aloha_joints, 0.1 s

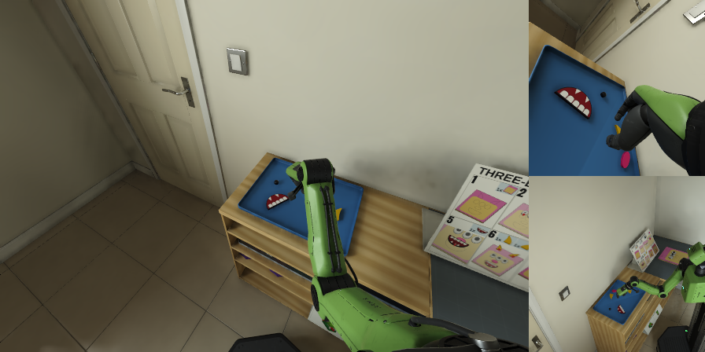R joints 24 2 105 -88 -28, 590 -190 94, 13 -31 -94, 93 36 1, 19, tips 15 23 125, 15 71 126, 7 44 74, -10 40 66. Torso joints 682. Base. Head -7 46. Camera 130 -9 638, 69 -8 -72, -12 -99 0
[0.416, 0.035, 1.840, -1.531, -0.486, 0.20, 0.015, 0.023, 0.125, 0.015, 0.071, 0.126, 0.007, 0.044, 0.074, -0.010, 0.040, 0.066, 0.682, 0.000, 0.000, 0.000, -0.116, 0.799]

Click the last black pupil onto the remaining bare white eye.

[0.414, 0.036, 1.843, -1.531, -0.486, 0.20, 0.014, 0.024, 0.124, 0.015, 0.071, 0.126, 0.007, 0.044, 0.074, -0.010, 0.040, 0.066, 0.682, 0.000, 0.000, 0.058, -0.116, 0.799]
